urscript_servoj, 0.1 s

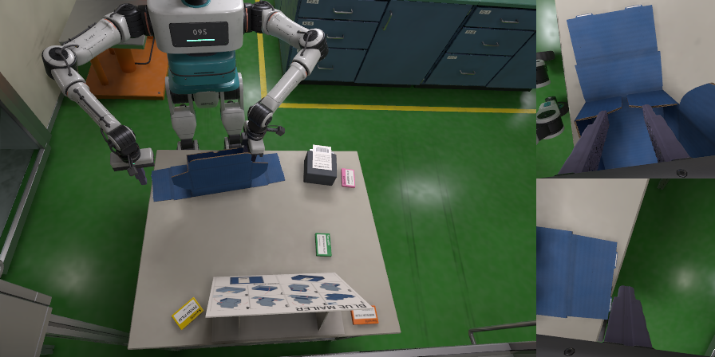R joints 98 41 -113 81 99 -74 36, 534 -269 844, 0 0 -100, 3 -100 0, 0. L joints 107 26 -120 85 -67 63 -40, 522 120 878, 2 -14 -99, 100 3 2, 52. Torso joints 332. Base. Camera 1166 -17 1885, -48 17 -86, 19 98 9
servoj([1.7076, 0.7106, -1.9675, 1.4116, 1.7266, -1.2881, 0.6250]) # right
rq_move(255) # right
servoj([1.8668, 0.4618, -2.1012, 1.4770, -1.1660, 1.1010, -0.6913]) # left
rq_move(151) # left
set_torso([0.332])
set_base([0.000, 0.000, 0.0000])

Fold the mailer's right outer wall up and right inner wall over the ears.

servoj([1.6779, 0.6834, -1.9647, 1.3710, 1.7230, -1.2731, 0.6107]) # right
servoj([1.8312, 0.4518, -2.1056, 1.4415, -1.1596, 1.0972, -0.7183]) # left
rq_move(148) # left
set_torso([0.331])
set_base([0.000, 0.000, 0.0002])
